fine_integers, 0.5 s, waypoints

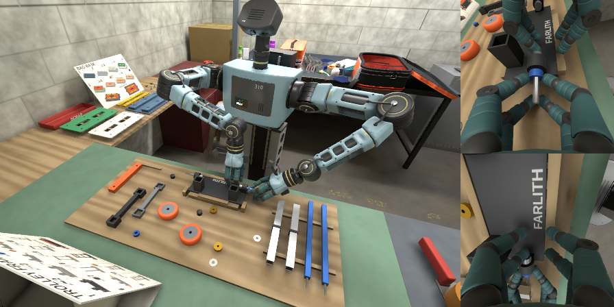R 370 79 57, 11 9 -99, -97 -21 -13, 24, tips 19 -20 131, 19 20 132, -19 20 131, -19 -20 131. L 373 166 40, 34 -73 -60, -94 -22 -26, 16, tips 18 14 131, 19 -18 131, -19 -7 131, -19 7 131. Base. Camera 940 383 652, -70 -41 -58, -52 86 3
37038,7945,5690,-23409,18765,-382,2423,1858,-2029,13108,1857,2014,13156,-1857,2003,13126,-1857,-2016,13091,37334,16647,4039,18816,-16930,11675,1595,1816,1412,13118,1857,-1803,13079,-1857,-707,13062,-1857,686,13072,0,0,0

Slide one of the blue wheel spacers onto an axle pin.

37031,7966,5697,-23412,18761,-387,2424,1863,-2026,13104,1857,2070,13160,-1857,2009,13121,-1857,-2054,13091,37339,16653,4039,18816,-16929,11678,3379,1816,2412,13117,1857,-2479,13087,-1857,-2346,13052,-1857,2337,13069,9,10,-4
